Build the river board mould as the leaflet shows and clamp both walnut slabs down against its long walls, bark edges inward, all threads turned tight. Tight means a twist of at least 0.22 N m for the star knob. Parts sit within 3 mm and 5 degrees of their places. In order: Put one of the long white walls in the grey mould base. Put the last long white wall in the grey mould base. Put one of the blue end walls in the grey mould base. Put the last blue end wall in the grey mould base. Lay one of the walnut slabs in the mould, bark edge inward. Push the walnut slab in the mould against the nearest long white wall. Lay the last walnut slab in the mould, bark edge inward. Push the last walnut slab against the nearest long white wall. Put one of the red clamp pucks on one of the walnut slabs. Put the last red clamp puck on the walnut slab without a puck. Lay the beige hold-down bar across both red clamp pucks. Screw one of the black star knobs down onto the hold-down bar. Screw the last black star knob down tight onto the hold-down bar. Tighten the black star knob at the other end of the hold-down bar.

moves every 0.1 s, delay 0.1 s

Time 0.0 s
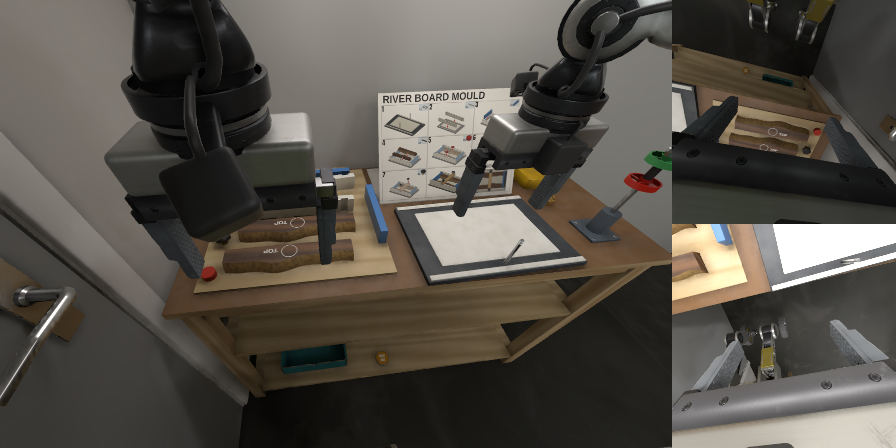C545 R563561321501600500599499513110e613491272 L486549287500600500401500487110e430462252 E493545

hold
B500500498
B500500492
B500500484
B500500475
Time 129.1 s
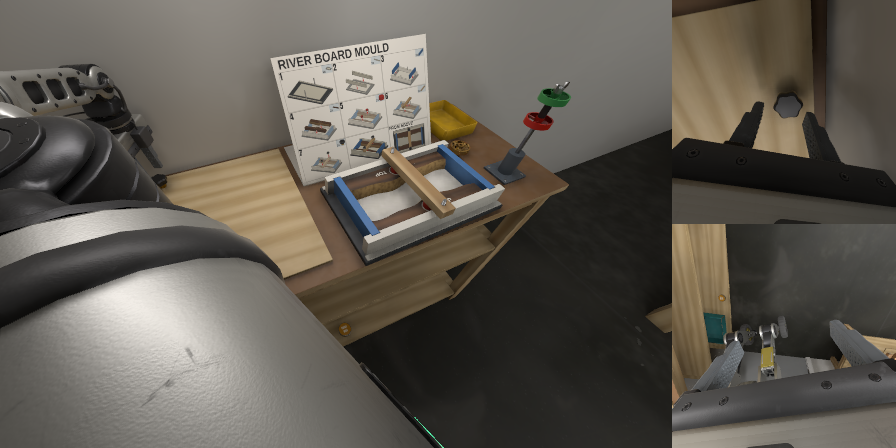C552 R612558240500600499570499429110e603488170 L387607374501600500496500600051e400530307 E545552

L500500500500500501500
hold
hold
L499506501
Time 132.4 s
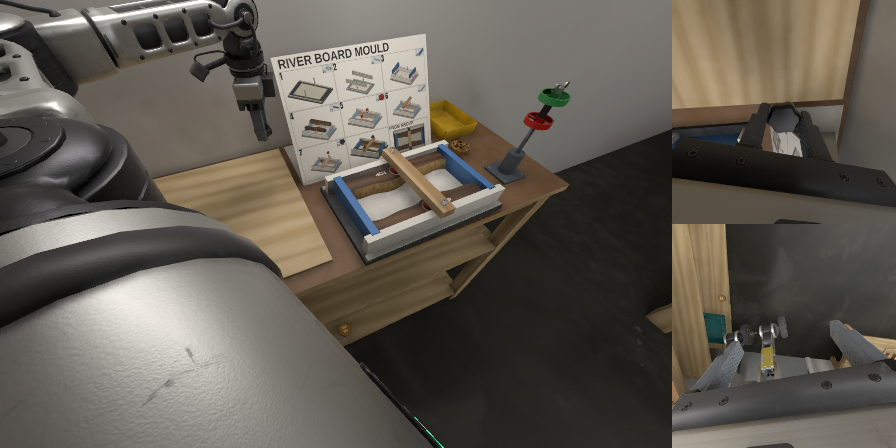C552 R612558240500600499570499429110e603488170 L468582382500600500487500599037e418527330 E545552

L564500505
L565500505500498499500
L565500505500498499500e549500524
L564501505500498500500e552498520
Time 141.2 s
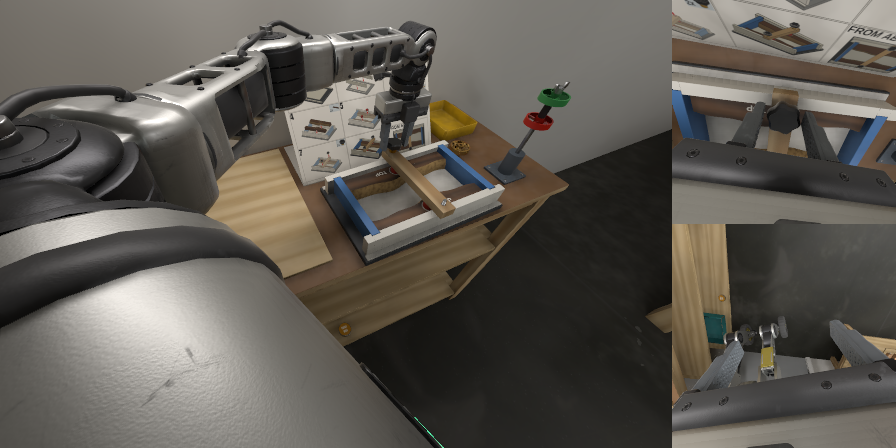C552 R612558240500600499570499429110e603488170 L539595388500600500584500554047e481536345 E545552

L500500500500440500500
L500500500500441500500e498497500
L500500499500441500500
L500500500500444500500
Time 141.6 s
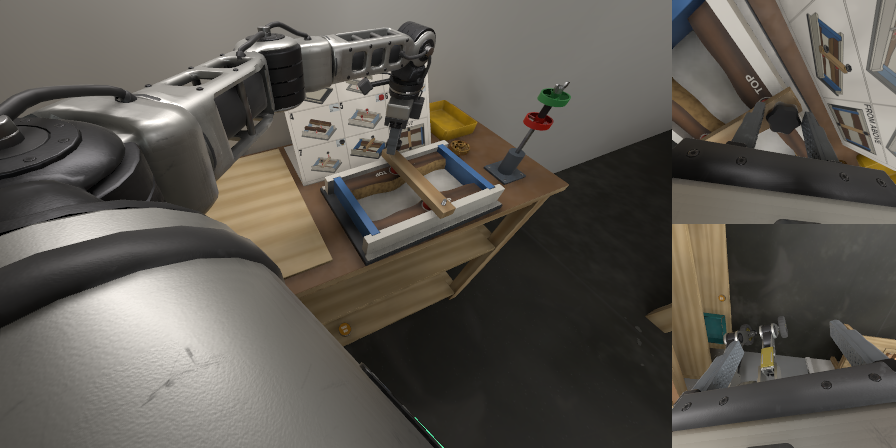C552 R612558240500600499570499429110e603488170 L539595388500600500523500597047e481535345 E545552

L499500500500464500500
hold
hold
hold
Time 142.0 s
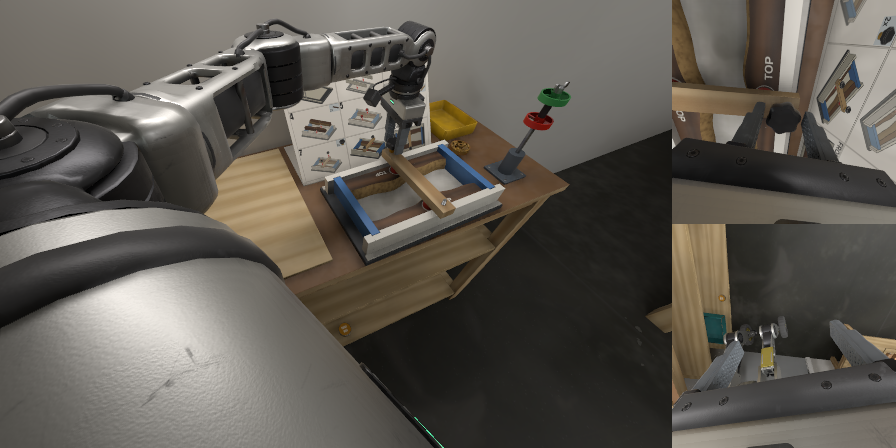C552 R612558240500600499570499429110e603488170 L539595388500600501470500595047e480535345 E545552

L501500500500525500460
L501500500500549500460
L501500500500559500460
L500500500500560500490
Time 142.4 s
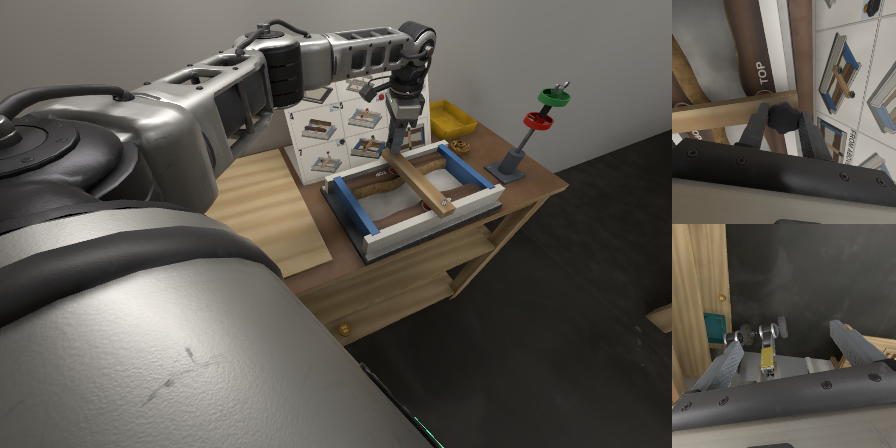C552 R612558240500600499570499429110e603488170 L539595388500600500515500599038e481535345 E545552

L500500500500560500490
L500500500500559500490
L500500499500559500500
L500500499500560500500
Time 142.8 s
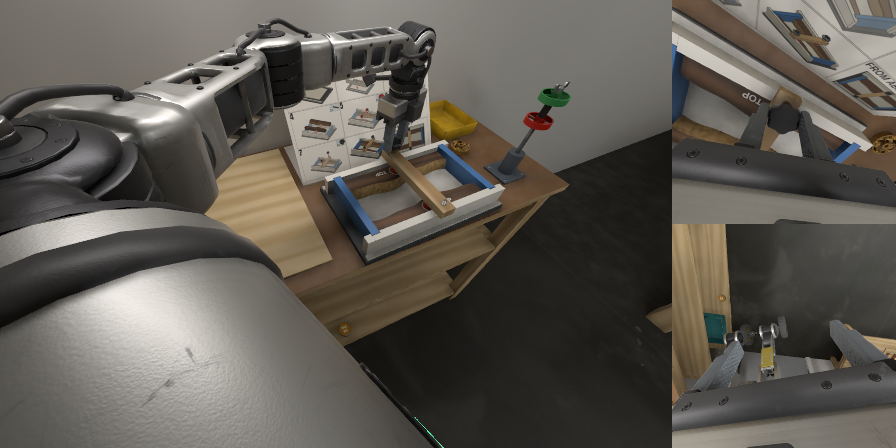C552 R612558240500600499570499429110e603488170 L539595388500600500580500560038e481535345 E545552

L500500499500560500500
L500500499500560500500
L500500499500560500500
L499500499500560500500
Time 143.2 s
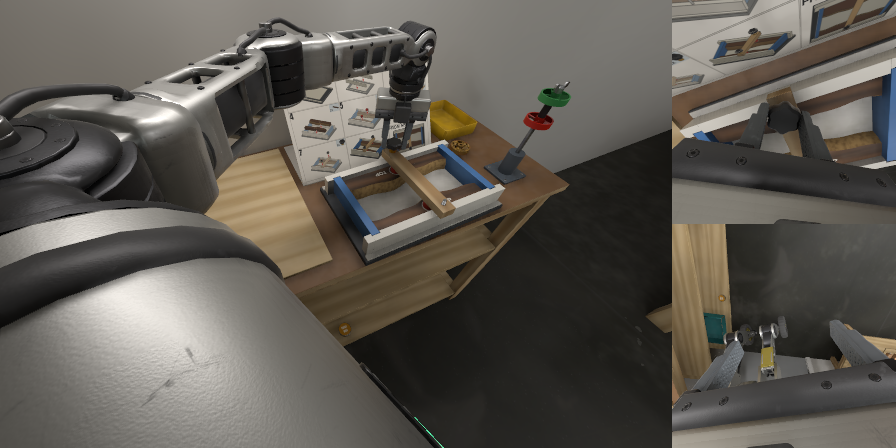C552 R612558240500600499570499429110e603488169 L539595388500600500597500476038e481535345 E545552

L499500499500560500500
L499500499500560500500
L499500500500560500500
L499500500500560500500
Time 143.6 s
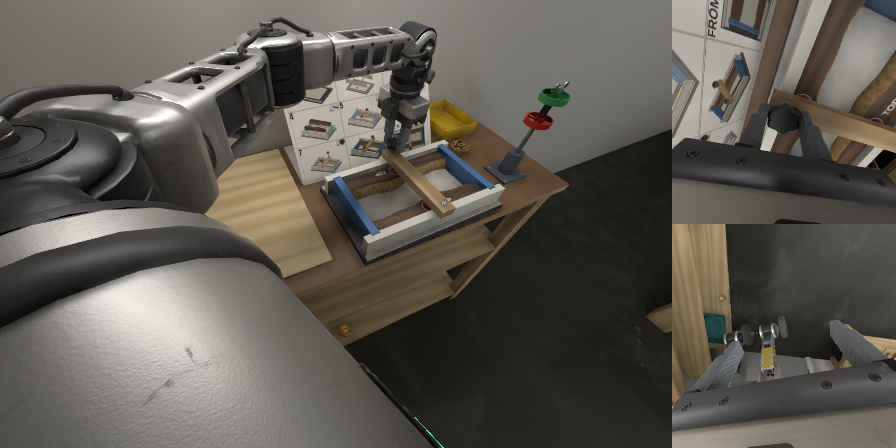C552 R612558240500600499570499429110e603488169 L539595388500600500542500409038e481535345 E545552

L499500500500560500500
L499500500500560500500
L499500500500559500500
L499500500500559500500
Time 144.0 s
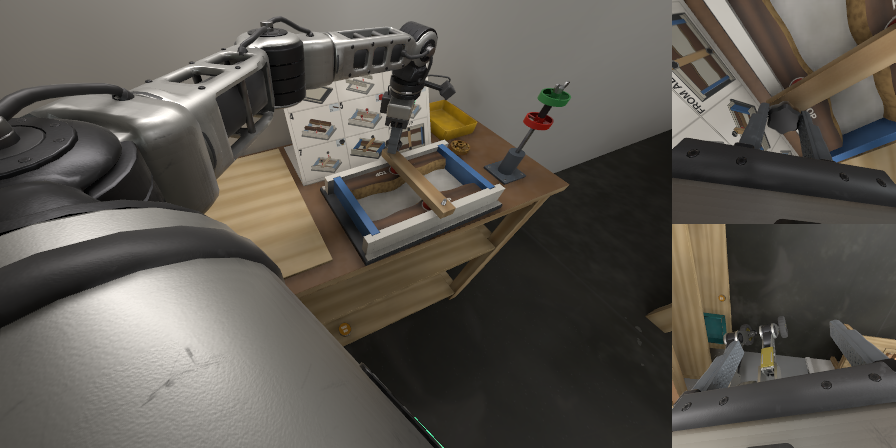C552 R612558240500600499570499429110e603488170 L539595388500600500446500416038e481535345 E545552

L499500500500560500500
L499500500500560500500
L499500501500560500500
L499500501500560500500
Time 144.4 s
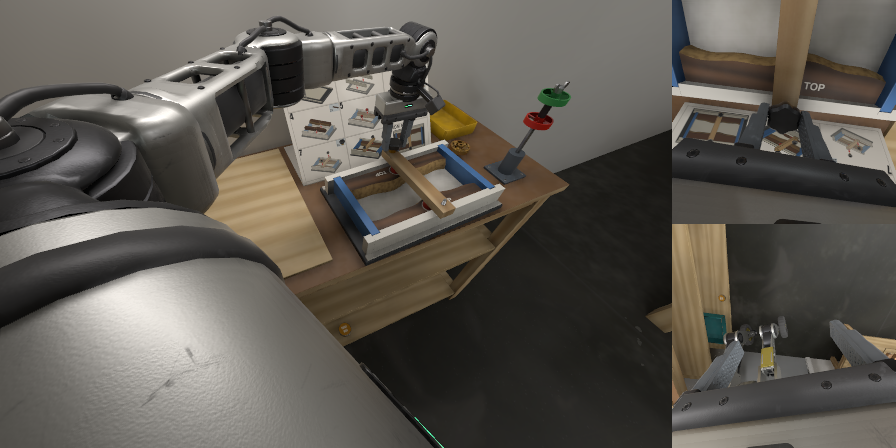C552 R612558240500600499570499429110e603488170 L539595388500600500401500488038e481534345 E545552

L500500501500559500500
L500500501500555500500
L500500500500535500500
L500500500500513500500
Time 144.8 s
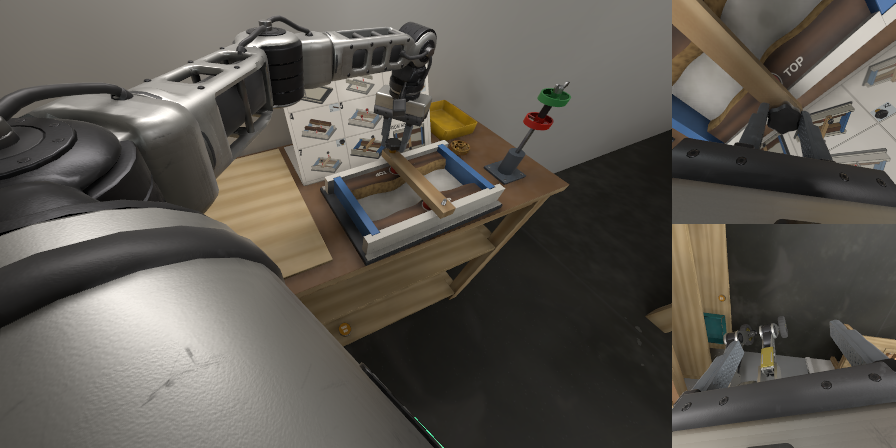C552 R612558240500600499570499429110e603488170 L539595388500600500423500564038e481534345 E545552

hold
hold
L500500500500476500510
L500500500500451500500
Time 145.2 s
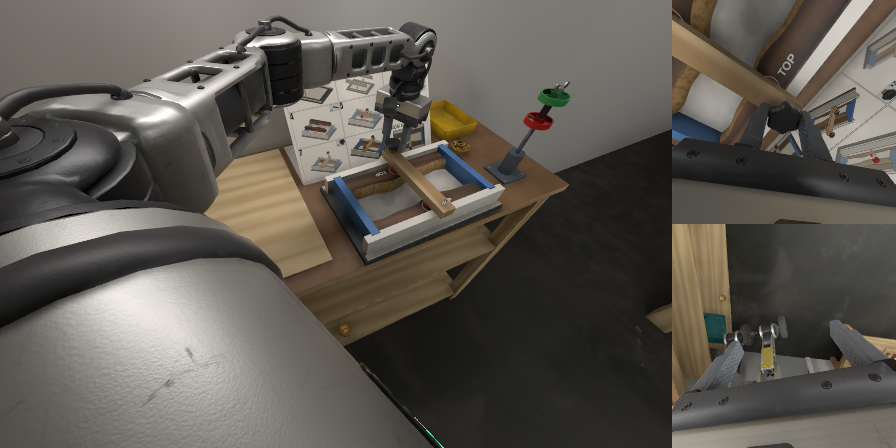C552 R612558240500600499570499429110e603488170 L539595388500600500427500568038e481534345 E545552

L500500500500441500500
L500500500500441500500
L500500500500441500500
L500500500500440500500
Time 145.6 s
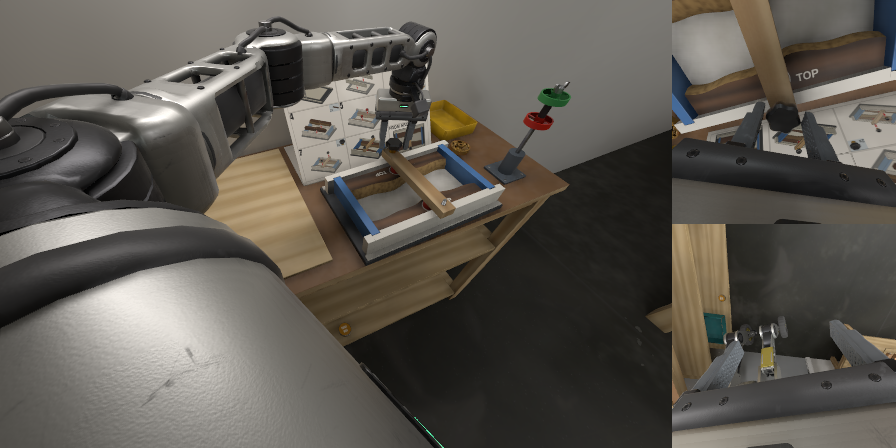C552 R612558240500600499570499429110e603488170 L539595388500600500401500485048e481535345 E545552

L500500500500440500500
L500500500500441500500
L500500500500441500500e500497500
L500500500500440500500
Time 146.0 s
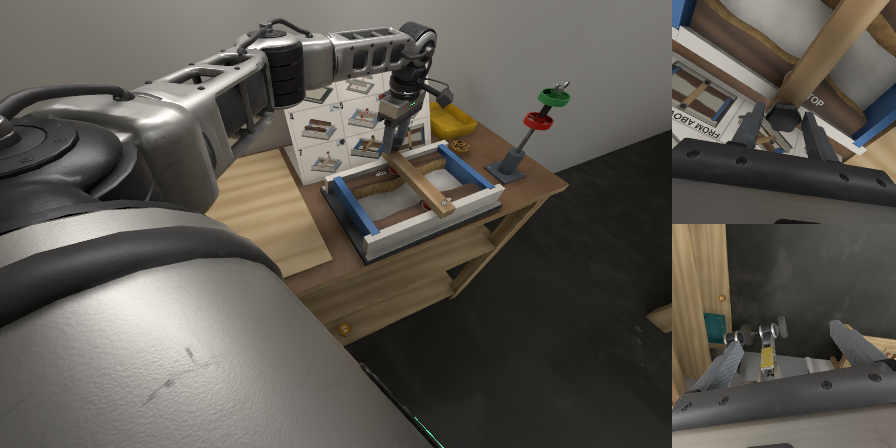C552 R612558240500600499570499429110e603488170 L539595388499600500440500420048e481535345 E545552

L501500500500440500500
L501500499500440500500
L500500500500441500500
L499500500500441500500
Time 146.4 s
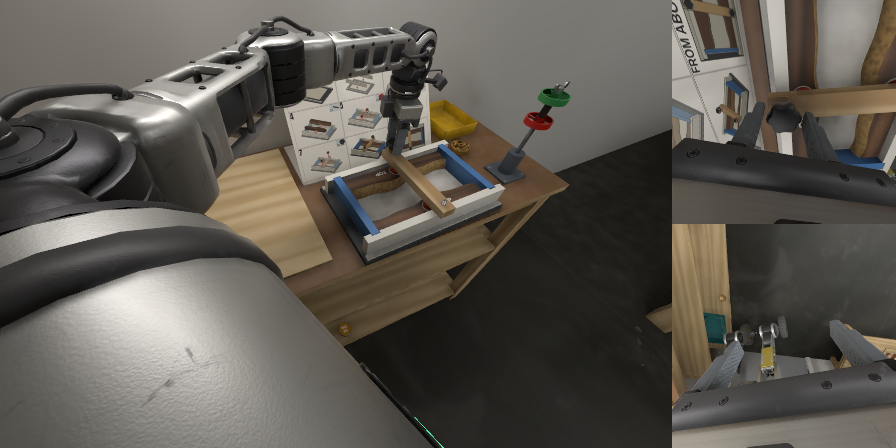C552 R612558240500600499570499429110e603488170 L539595388500600500535500406048e482534345 E545552

L499500500500440500500
L500500500501440500500
L500500500500441500500
L500500500500441500500
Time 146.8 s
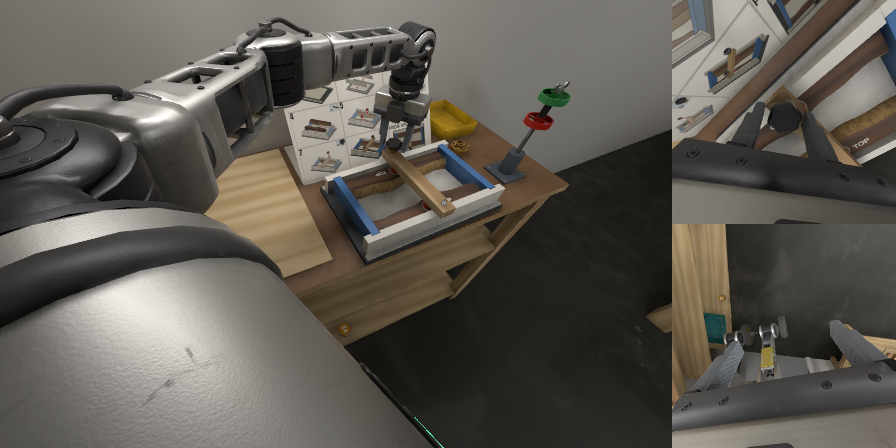C552 R612558240500600499570499429110e603488170 L539595388500600500595500468048e481535345 E545552

L500500500500440500500
L500500500500440500500
L500500500500440500500
L500500500500441500500
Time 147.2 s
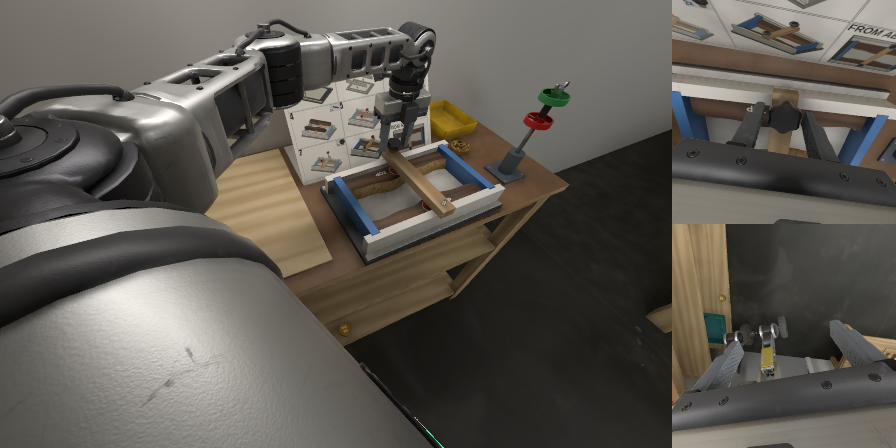C552 R612558240500600499570499429110e603488170 L539595388500600500585499553048e481535345 E545552

L500500500499441500500
L500500500499440500500
L500500500500440501500
L500500500500445501500
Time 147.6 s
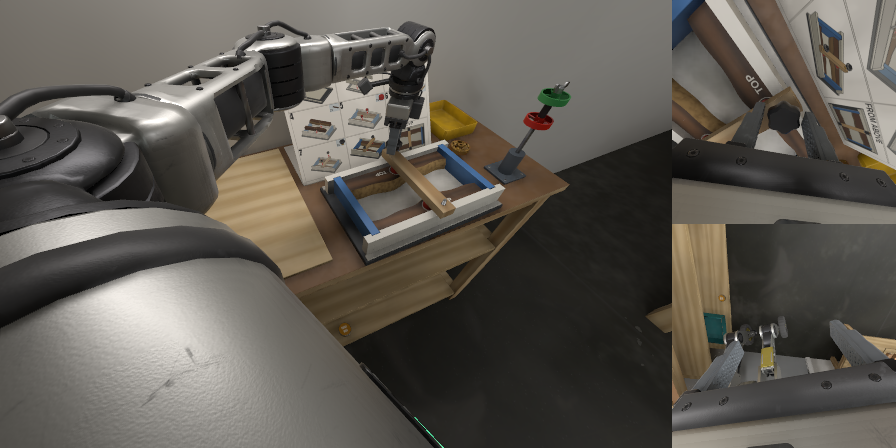C552 R612558240500600499570499429110e603488170 L539595388501600500523500597048e481536345 E545552

L500500500500465500500
hold
L500500500500498500500
hold
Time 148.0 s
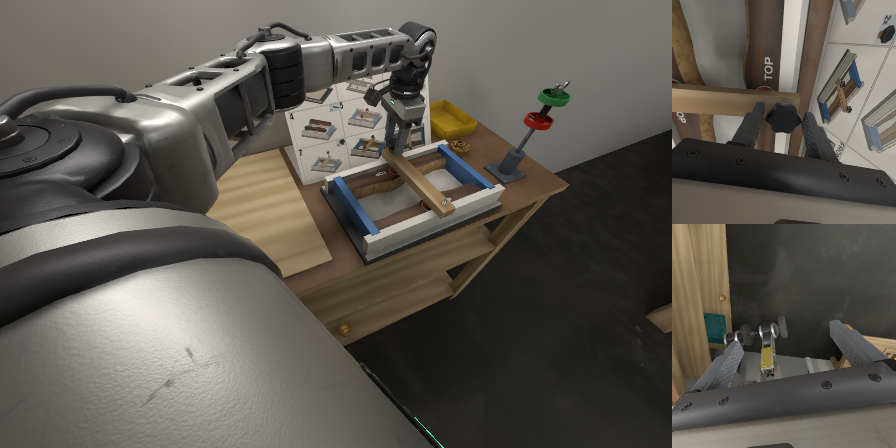C552 R612558240500600499570499429110e603488170 L539595388500600500470500596048e481536345 E545552

hold
L501500500500525499460
L501500500500549499460
L500500500500559500463
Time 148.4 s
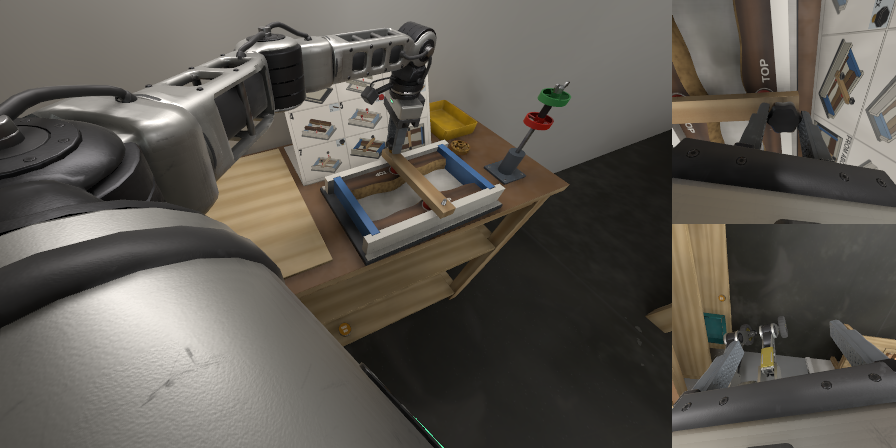C552 R612558240500600499570499429110e603488170 L539595388500600500505500600037e481536345 E545552

L500500500500560500500
L500500500500560500500
L500500500500559500500
L500500500500559500500
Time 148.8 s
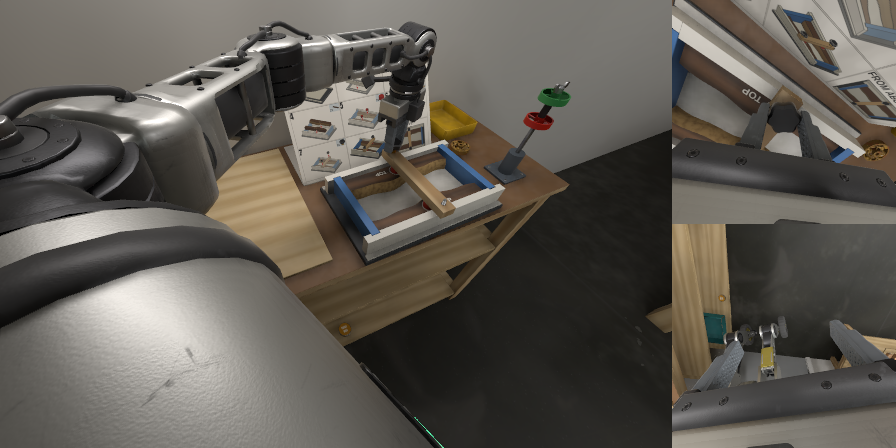C552 R612558240500600499570499429110e603488170 L539595388500600500574500568037e481536345 E545552

L500500500500560500500
L500500500500560500500
L500500500500560500500
L500500500500559500500
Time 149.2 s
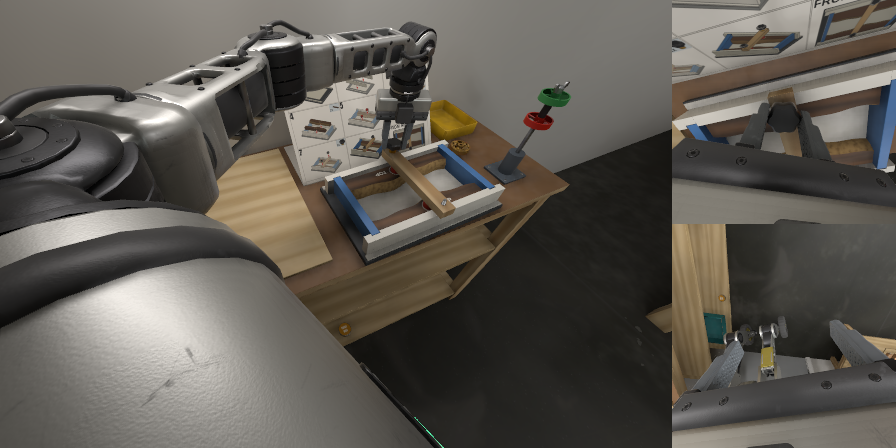C552 R612558240500600499570499429110e603488170 L539595388500600500599500486037e482535345 E545552

L500500500500559500500
L500500500500560500500
L499500500500560500500
L499500500500560500500
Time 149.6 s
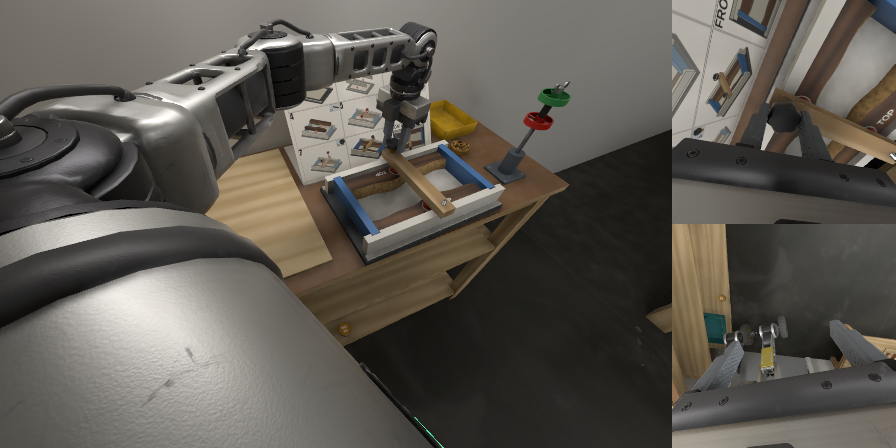C552 R612558240500600499570499429110e603488170 L539595388500600500542500409037e481535345 E545552

L499500500500559500500
L500500500500559500500
L500500500500560500500
L500500500500560500500
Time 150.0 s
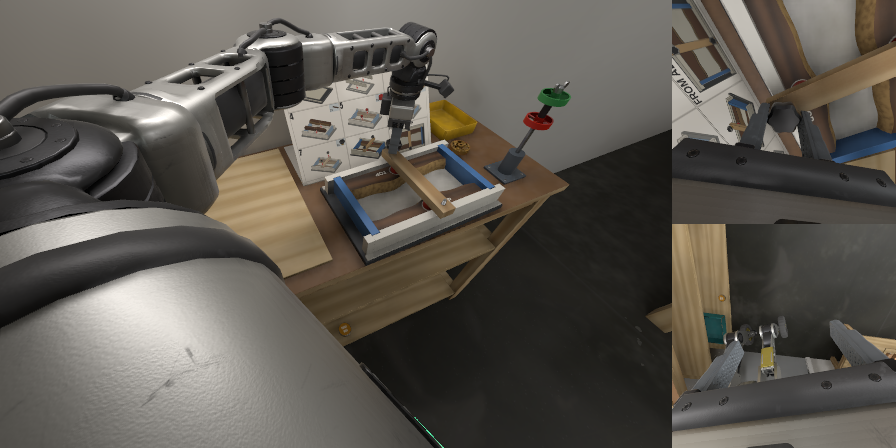C552 R612558240500600499570499429110e603488170 L539595388500600500467500406037e481535345 E545552

L499500500500560500500
L499500500500560500500
L499500500500559500500
L500500500500559500500
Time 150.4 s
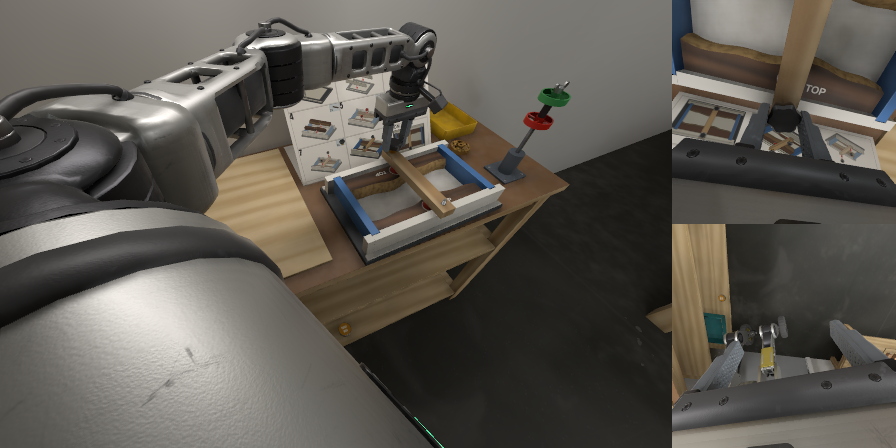C552 R612558240500600499570499429110e603488169 L539596388500600500406500466037e481535345 E545552

L500500500500559500500
L500500500500560500500
L500500500500556500500
L500500500500535500500
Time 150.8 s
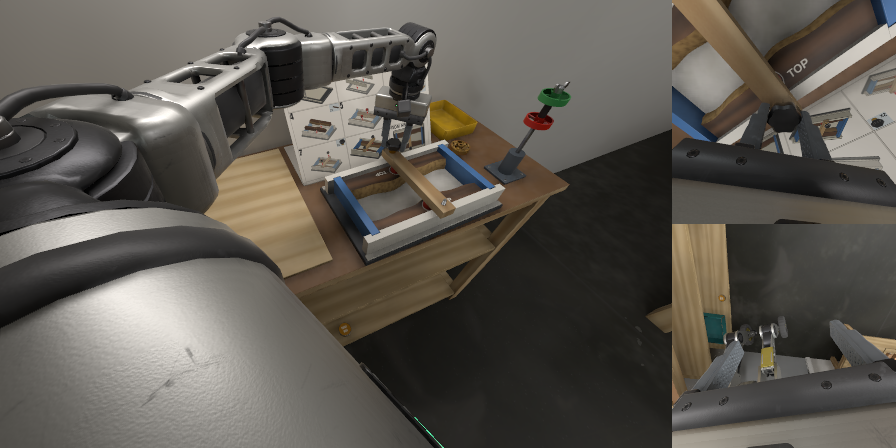C552 R612558240500600499570499429110e603488170 L539596388500600500419500559037e481535345 E545552

L500500500500513500500
hold
hold
L500500500500475500510
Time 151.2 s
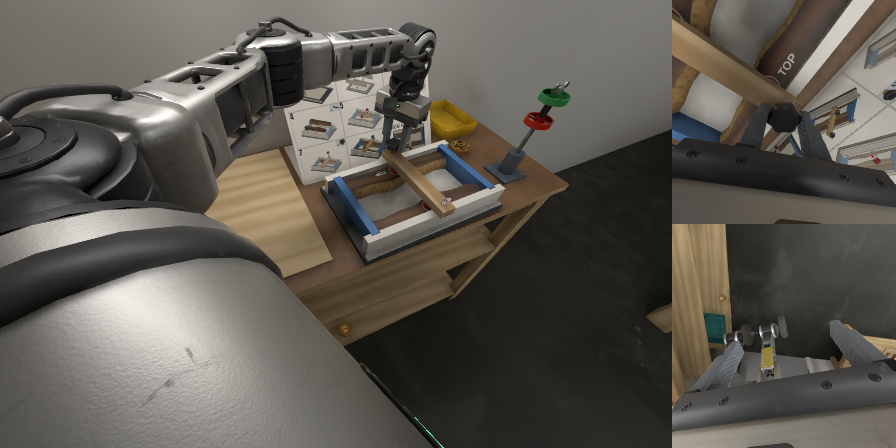C552 R612558240500600499570499429110e603488170 L539596388500600500426500568037e481535345 E545552

L500500500500451500500
L500500500500441500500
L500500500500440500500e500497500
L500500500500440500500
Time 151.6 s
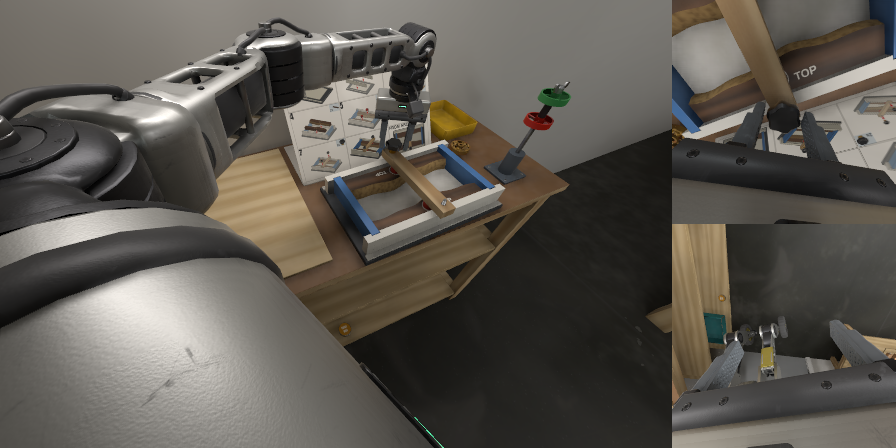C552 R612558240500600499570499429110e603488170 L539596388500600500400500494047e481535345 E545552

L500500500500441500500
L500501500499441500500
L500500500500440500500
L500500500500440500500
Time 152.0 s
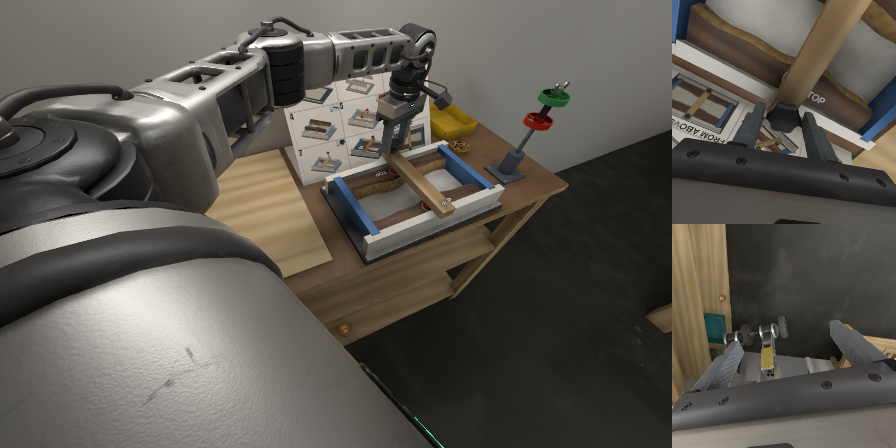C552 R612558240500600499570499429110e603488170 L539596388500600500441500419047e482535345 E545552

L500500500500441500500
L500500500500441500500
L500500500500440500500
L500500500500440500500
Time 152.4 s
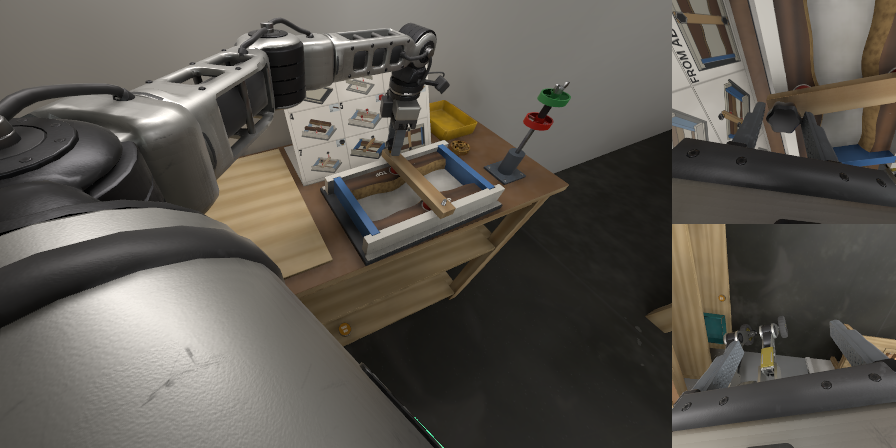C552 R612558240500600499570499429110e603488170 L539596388500600500525500403047e481535345 E545552

L500500500500440500500
L500500500500441500500
L499500500500441500500
L499500500500440500500
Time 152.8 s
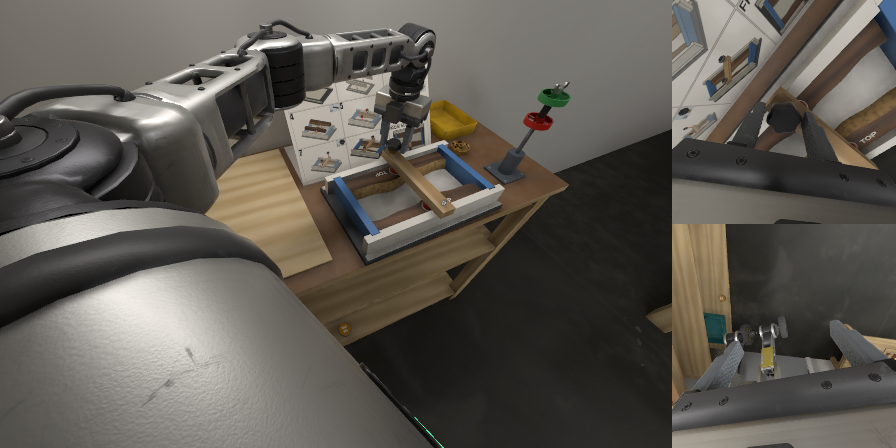C552 R612558240500600499570499429110e603488170 L539596388500600500591500458047e481535345 E545552

L500500500500440500500
L500500500500441501500
L500500499500441500500
L500500499500440500500
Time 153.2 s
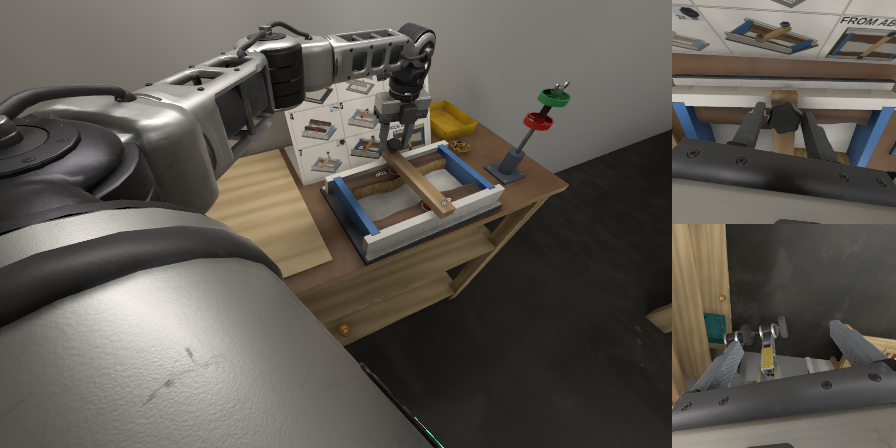C552 R612558240500600499570499429110e603488170 L539596388500600500590500544047e481536345 E545552

L500500500500440500500
L500500501500440500500
L500500500500441500500e501496501
L500500500499441500500
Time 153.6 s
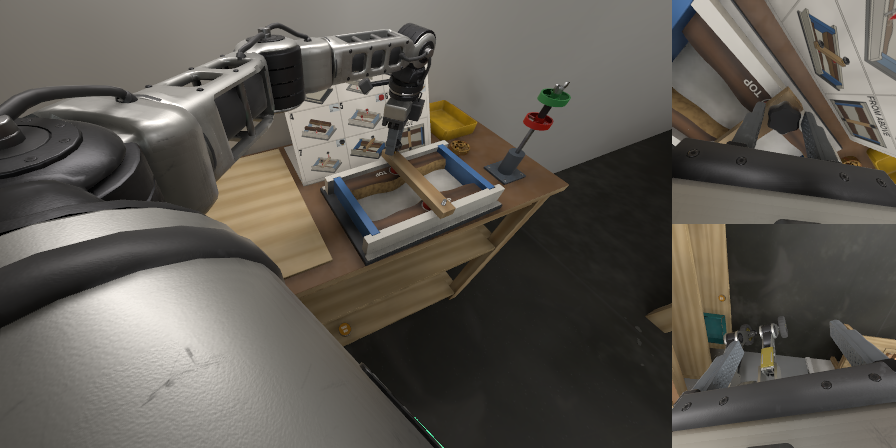C552 R612558240500600499570499429110e603488170 L539596388500600500523500597047e481535345 E545552

L500500500500444500500
L500500500500465500500
L500500500500487500500
hold
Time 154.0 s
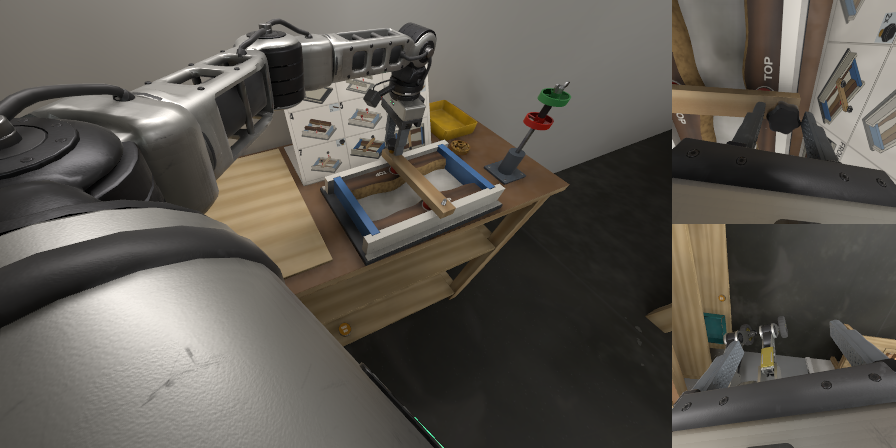C552 R612558240500600499570499429110e603488170 L539596388500600500470500595047e481535345 E545552

hold
L500500500500525500460
L500500500500550500460
L500500500500559500460
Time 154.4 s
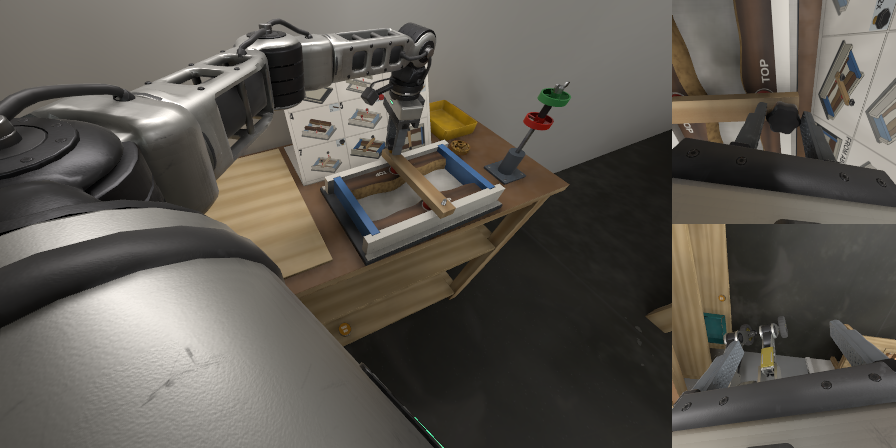C552 R612558240500600499570499429110e603488170 L539596388500600500494500600038e481535345 E545552

L500500500500559500490
L500500500500560500490
L500500500500560500490
L500500500500560500500
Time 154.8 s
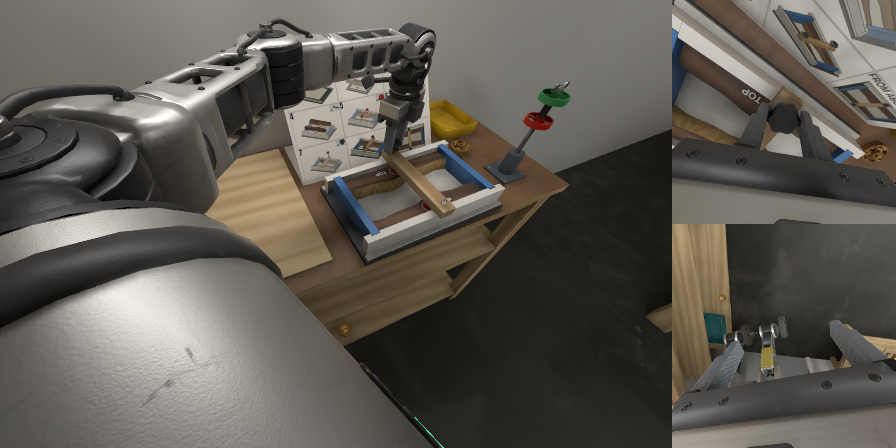C552 R612558240500600499570499429110e603488170 L539596388500600500573500568038e481535345 E545552

L500500499500560500500
L500500499500560500500
L500500499500560500500
L500500499500559500500
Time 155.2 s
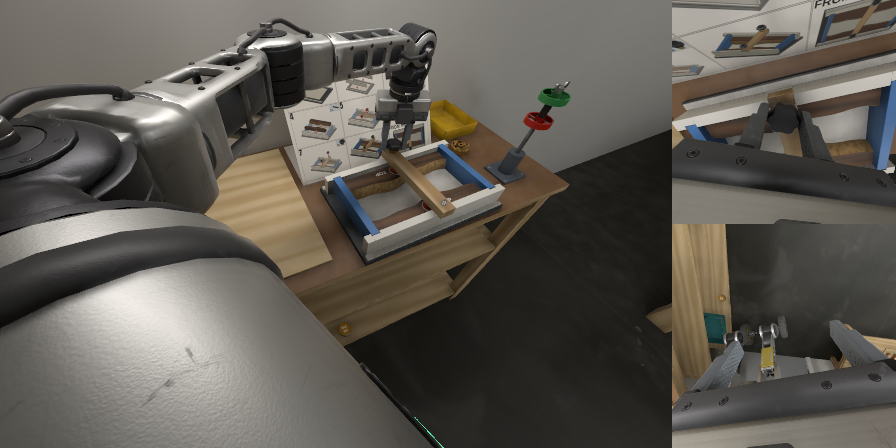C552 R612558240500600499570499429110e603488169 L539596388500600500599500486038e481535345 E545552

L499500499500559500500
L499500499500560500500
L499500499500560500500
L499500500500560500500
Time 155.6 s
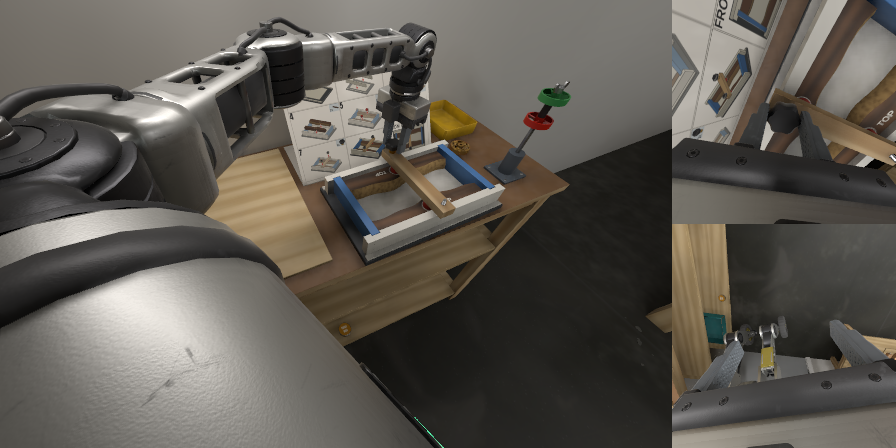C552 R612558240500600499570499429110e603488169 L539596388500600500542500409038e481535345 E545552

L499500500500560500500
L499500500500560500500
L499500500500560500500
L499500500500559500500
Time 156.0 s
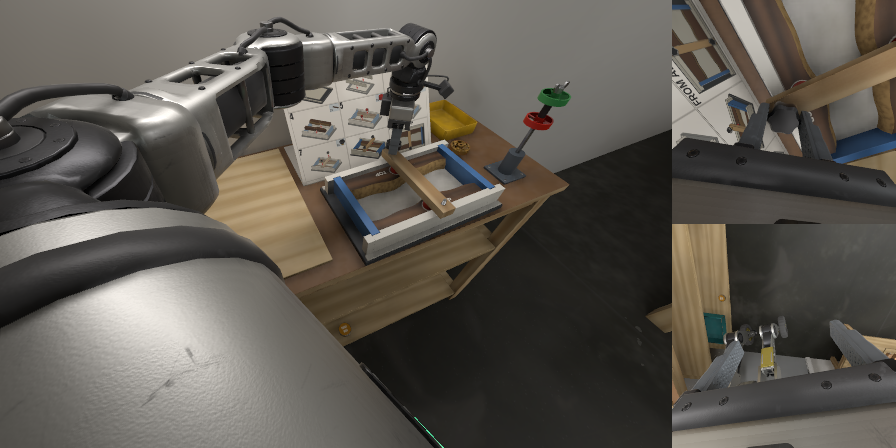C552 R612558240500600499570499429110e603488170 L539596388500600500466500406038e481535345 E545552

L499500500500559500500
L499500500500560500500
L499500500500560500500
L499500500500560500500
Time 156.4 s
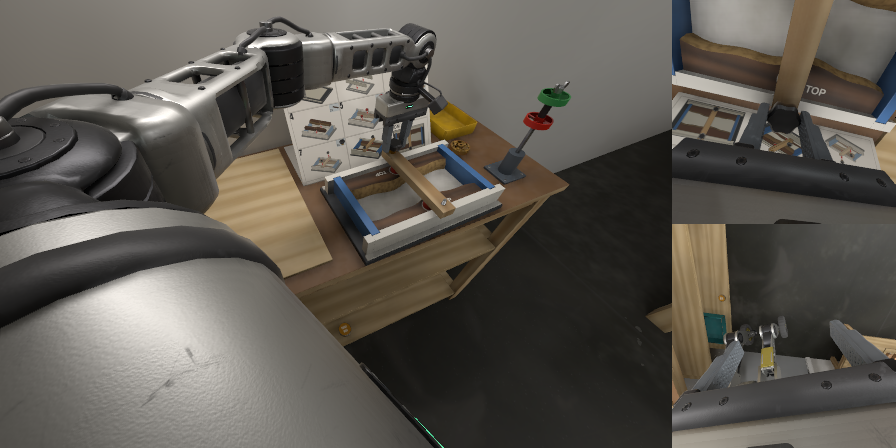C552 R612558240500600499570499429110e603488170 L539596388500600500403500477038e481535345 E545552

L499500501500560500500
L500500501500559500500
L500500501500555500500
L500500500500535500500
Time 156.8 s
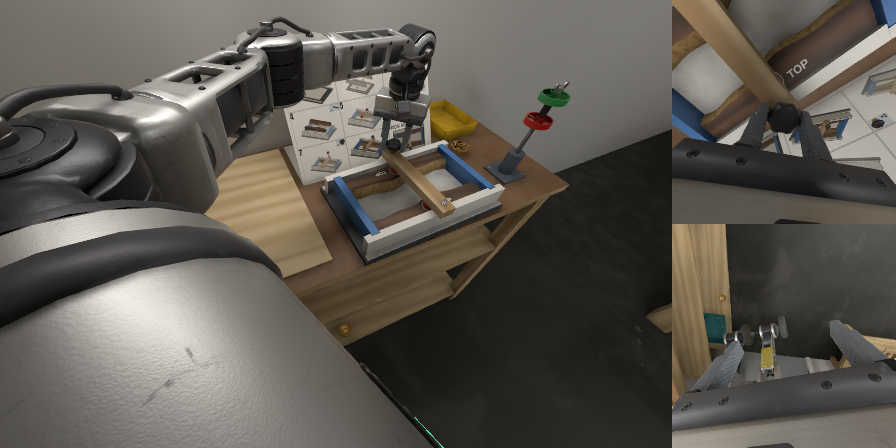C552 R612558240500600499570499429110e603488170 L539596388500600500414500551038e481535345 E545552

L500500500500513500500
hold
hold
L500500500500477500510
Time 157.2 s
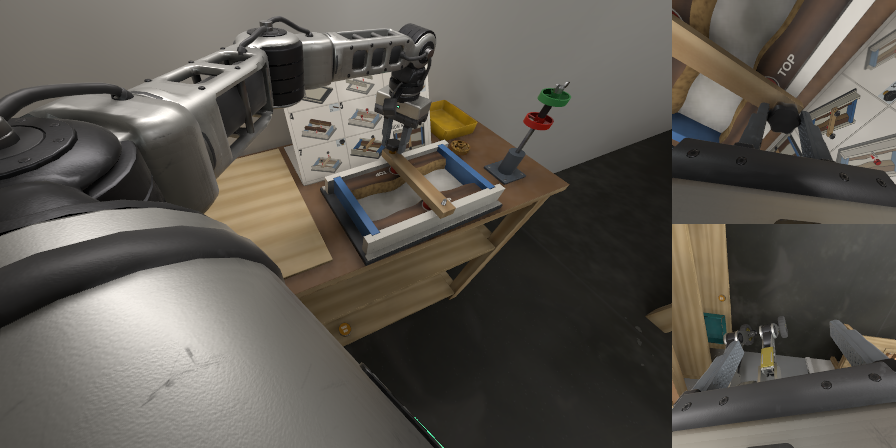C552 R612558240500600499570499429110e603488170 L539596388500600500426500568038e481535345 E545552

L500500500500454500509
L500500500500444500500
L500500500500444500500
L500500500500444500500
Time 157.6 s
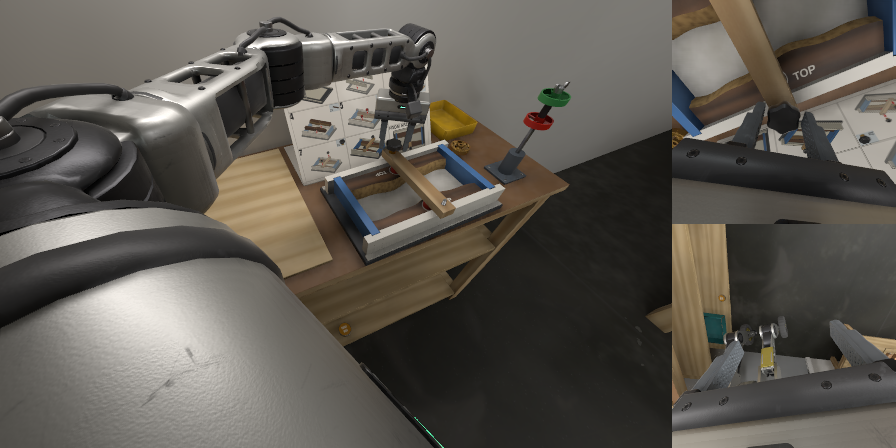C552 R612558240500600499570499429110e603488170 L539596388500600500400500510047e481535345 E545552

L500500500500444500500
L500500500500443500500
L500500500500443500500
L500500500500444500500
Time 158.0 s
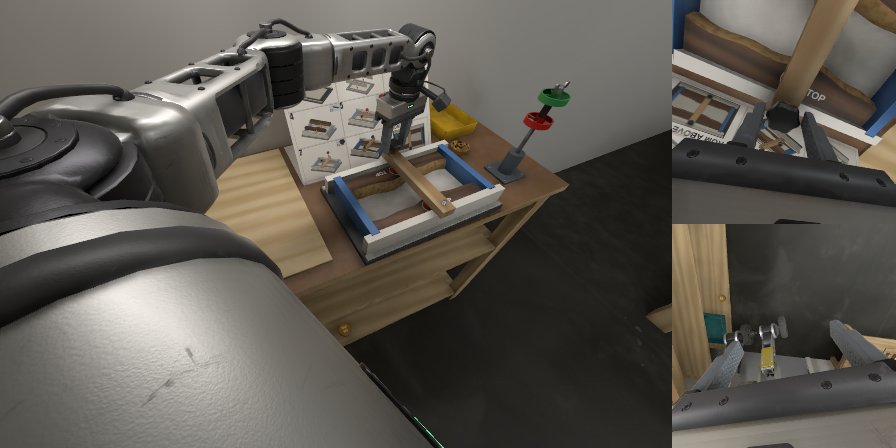C552 R612558240500600499570499429110e603488170 L539596388500600500434500425047e481535345 E545552

L500500500500448500500
L500500500500467500500
L500500500500488500500
L500500500500498500500
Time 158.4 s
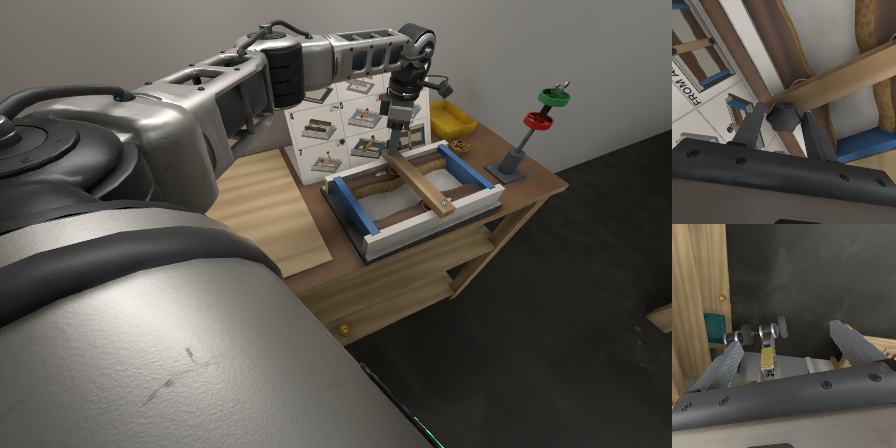C552 R612558240500600499570499429110e603488170 L539596388500600500478500402047e481535345 E545552

hold
L500500500500504500460
L500500500500522500460
L500500500500542500462
